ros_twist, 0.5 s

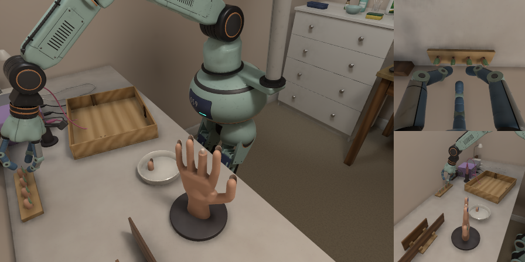R 700 40 101, 35 0 -94, 46 87 17, 30, tips 0 -23 146, 20 11 147, -20 11 147. Base. Camera 610 724 579, -47 -66 -59, -81 58 -1

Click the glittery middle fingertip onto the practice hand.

twist: {linear: {x: 0.050, y: -0.114, z: -0.060}, angular: {x: -0.02, y: 0.29, z: 0.06}}
gripper: {position: 0.030}
thumb: {thumb_x: 0.000, thumb_y: 0.000, thumb_z: 0.000}
index: {index_x: 0.000, index_y: 0.000, index_z: 0.000}
middle: {middle_x: 0.000, middle_y: 0.000, middle_z: 0.000}
cmd_vel: {linear: {x: 0.000, y: 0.000}, angular: {z: 0.000}}
